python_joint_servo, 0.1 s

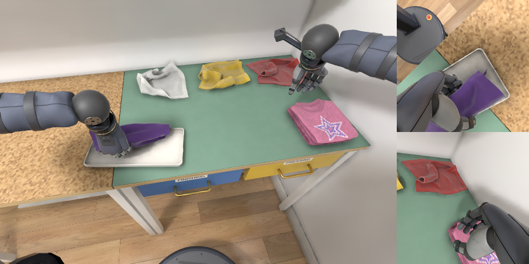R joints 99 40 -106 83 -116 76 -90, 663 -270 932, -1 8 -100, 76 -64 -6, 21, tips 15 29 124, 21 65 125, 4 65 126, -13 65 121, -28 67 110. L joints 93 63 -110 124 67 -75 -104, 469 301 860, 75 19 -64, 64 7 77, 53, tips 16 -14 125, 21 -82 125, 4 -81 125, -12 -79 122, -27 -77 109. Torso joints 644. Base. Head 5 52. Camera 125 7 1348, 61 5 -79, 9 -100 0
right.servo_j([1.723, 0.690, -1.846, 1.451, -2.027, 1.320, -1.565])
right.gripper.move(0.021)
right.move_thumb(0.015, 0.029, 0.124)
right.move_index(0.021, 0.065, 0.125)
right.move_middle(0.004, 0.065, 0.126)
right.move_ring(-0.013, 0.065, 0.121)
right.move_little(-0.028, 0.067, 0.110)
left.servo_j([1.632, 1.099, -1.928, 2.169, 1.169, -1.315, -1.807])
left.gripper.move(0.053)
left.move_thumb(0.016, -0.014, 0.125)
left.move_index(0.021, -0.082, 0.125)
left.move_middle(0.004, -0.081, 0.125)
left.move_ring(-0.012, -0.079, 0.122)
left.move_little(-0.027, -0.077, 0.109)
torso.move(0.644)
base.move(0.000, 0.000, 0.000)
head.move(0.086, 0.906)

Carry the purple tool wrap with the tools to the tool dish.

right.move_middle(0.004, 0.065, 0.125)
right.move_little(-0.028, 0.066, 0.110)
left.servo_j([1.631, 1.067, -1.916, 2.095, 1.321, -1.350, -1.894])
left.gripper.move(0.038)
left.move_thumb(0.017, -0.035, 0.121)
left.move_index(0.021, -0.068, 0.124)
left.move_middle(0.004, -0.075, 0.124)
left.move_ring(-0.012, -0.077, 0.122)
left.move_little(-0.027, -0.078, 0.109)
